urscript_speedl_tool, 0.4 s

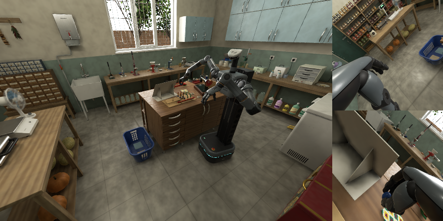R 238 711 1963, -1 100 0, -75 -1 67, 12, tips 16 34 123, 25 62 125, 6 62 124, -13 42 57. L 352 485 919, 0 100 0, 96 0 27, 96, tips 17 13 122, 29 -106 123, 6 -107 125, -18 -107 121. Base. Camera 895, -1 53 85, 100 2 0

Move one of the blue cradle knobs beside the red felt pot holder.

speedl(in_tool([-0.065, 0.070, 0.190, -0.01, 0.00, 0.13]), a=5) # right
rq_move(255) # right
set_thumb([0.000, 0.000, 0.000]) # right
set_index([0.000, 0.000, 0.000]) # right
set_middle([0.000, 0.000, 0.000]) # right
set_ring([0.000, 0.000, 0.000]) # right
speedl(in_tool([0.000, 0.000, 0.000, 0.00, 0.00, 0.00]), a=5) # left
rq_move(0) # left
set_thumb([0.000, 0.000, 0.000]) # left
set_index([0.000, 0.000, 0.000]) # left
set_middle([0.000, 0.000, 0.000]) # left
set_ring([0.000, 0.000, 0.000]) # left
set_base([0.000, 0.000, 0.000])
